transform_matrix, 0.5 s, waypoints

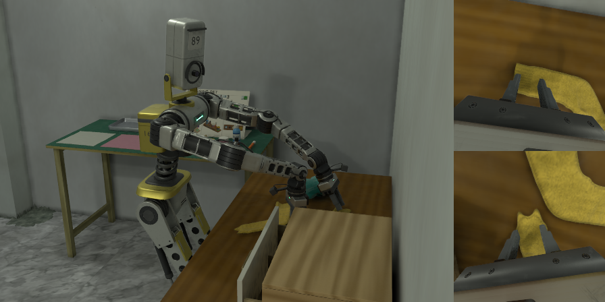R 524 -123 815, -1 0 -100, -44 90 0, 42. L 675 74 819, 49 -7 -87, -15 -99 0, 36. Base. Camera 772 -1833 1679, -27 91 -32, 96 28 -2
right matrix: -0.897 -0.442 -0.008 0.524 -0.442 0.897 -0.003 -0.123 0.008 0.001 -1.000 0.815; gripper: 0.042
left matrix: 0.858 -0.149 0.491 0.675 -0.130 -0.989 -0.072 0.074 0.496 -0.002 -0.868 0.819; gripper: 0.036
base: 0.000 0.000 0.000

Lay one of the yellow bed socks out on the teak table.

right matrix: -0.897 -0.442 0.001 0.524 -0.442 0.897 0.001 -0.124 -0.001 0.000 -1.000 0.790; gripper: 0.039
left matrix: 0.854 -0.160 0.495 0.677 -0.137 -0.987 -0.082 0.074 0.501 0.002 -0.865 0.796
